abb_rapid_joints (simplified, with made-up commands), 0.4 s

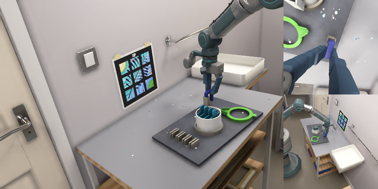R joints 34 44 83 4 52 74, 568 -352 88, 5 3 -100, 93 -35 3, 14. Torso joints 138. Camera 242 640 619, 52 -73 -44, -85 -51 -17
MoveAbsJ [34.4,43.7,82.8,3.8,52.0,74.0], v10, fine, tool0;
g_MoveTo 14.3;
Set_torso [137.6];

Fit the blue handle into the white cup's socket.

MoveAbsJ [32.5,34.1,93.3,2.5,50.8,76.8], v200, fine, tool0;
g_MoveTo 0.0;
